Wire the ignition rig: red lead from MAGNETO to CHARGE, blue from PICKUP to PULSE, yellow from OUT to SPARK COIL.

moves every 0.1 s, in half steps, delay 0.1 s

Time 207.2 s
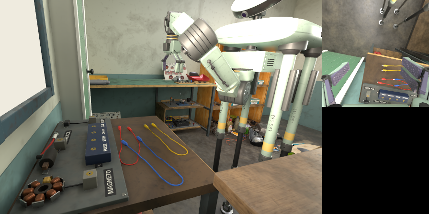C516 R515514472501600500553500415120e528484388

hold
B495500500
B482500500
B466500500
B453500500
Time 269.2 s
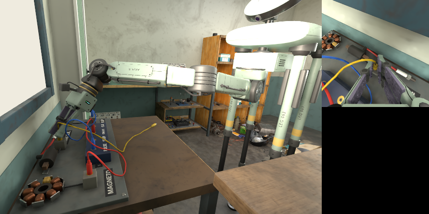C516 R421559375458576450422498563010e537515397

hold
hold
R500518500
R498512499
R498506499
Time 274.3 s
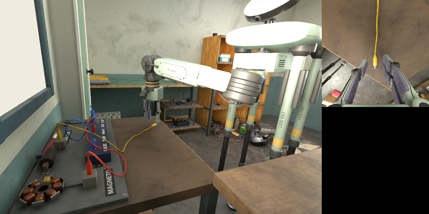C516 R494566435504600508412500548040e562517375

R500532500
R502528501
R502518501
hold
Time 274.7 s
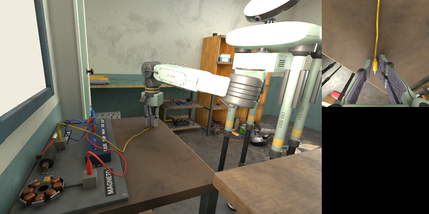C516 R494572435504600508412500548020e562520374

hold
R500504500501500498480
hold
hold
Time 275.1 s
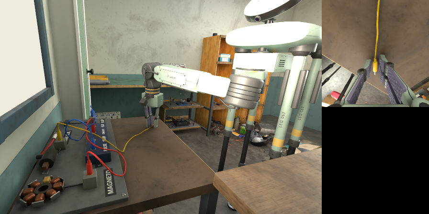C516 R494572436504600508412499548020e562520374

hold
R501502498
hold
hold
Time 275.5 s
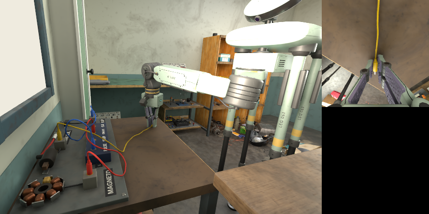C516 R494573436504600508413499549011e562520374

hold
R499496497498500499500
R497490496497500501500
R493472496494500503500
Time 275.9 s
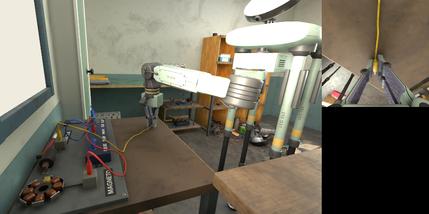C516 R494572435504600508412500548010e562520374

R485454494487500507500
R472444490477502513500
R456444484465504520500
R445450480455506526500
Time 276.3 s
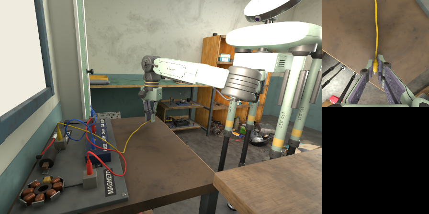C516 R491564434499600499413500549010e561512377

R438456481449508532500e470438543
R434458479445508536500
R434462479444508538500
R432468478444508538500e470460548
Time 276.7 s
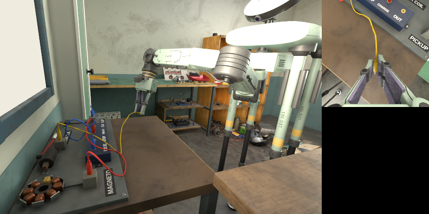C516 R479555430478591466415500553010e555499385

R432478480446508539500e463496537
R432490478445508541500e458510537
R432498478445508541500
R432502478446508539500
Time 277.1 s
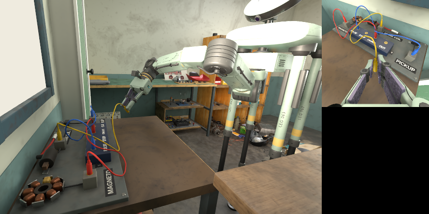C516 R465550425455563437418499557010e548496394

R432504475448508538500
R435512468457508534500
R439516461465506529500
R447518454479504518500
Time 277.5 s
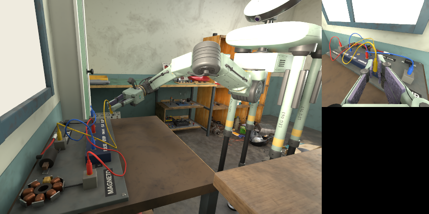C516 R451551420440523423421499561010e539498402

R454520451488502510500
R464518456495502504500
R475516466497502501500
R484510478
